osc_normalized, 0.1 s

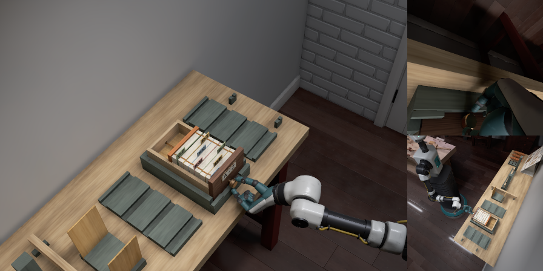R 543 -378 917, 95 -30 0, 15 48 -86, 16, tips 16 25 125, 16 68 125, 7 45 62, -10 43 56, -22 41 51. Base. Camera 305 369 2123, 26 -58 -78, -94 -34 -6

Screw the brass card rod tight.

[0.004, -0.002, -0.002, -0.284, 0.088, -0.010, 0.66, 0.000, 0.000, 0.000, 0.000, 0.000, 0.000, 0.000, 0.000, 0.000, 0.000, 0.000, 0.000, 0.000, 0.000, 0.000, 0.000, 0.000, 0.000]
